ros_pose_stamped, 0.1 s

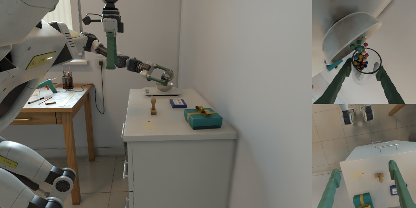R 434 11 1074, -1 0 -100, 0 100 0, 124. L 700 385 949, 78 -59 -19, 51 45 73, 55. Camera 534 -879 1190, 8 95 -30, 100 -8 1
right_pose: {position: {x: 0.4344, y: 0.0107, z: 1.0735}, orientation: {x: 0.000, y: -1.000, z: -0.002, w: 0.004}}
right_gripper: {position: 0.1240}
left_pose: {position: {x: 0.6998, y: 0.3852, z: 0.9488}, orientation: {x: 0.523, y: 0.568, z: 0.064, w: 0.633}}
left_gripper: {position: 0.0550}

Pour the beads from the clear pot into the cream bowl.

right_pose: {position: {x: 0.4344, y: 0.0108, z: 1.0735}, orientation: {x: 0.000, y: -1.000, z: -0.002, w: 0.004}}
left_pose: {position: {x: 0.7014, y: 0.3889, z: 0.9496}, orientation: {x: 0.491, y: 0.589, z: 0.032, w: 0.641}}
left_gripper: {position: 0.0458}
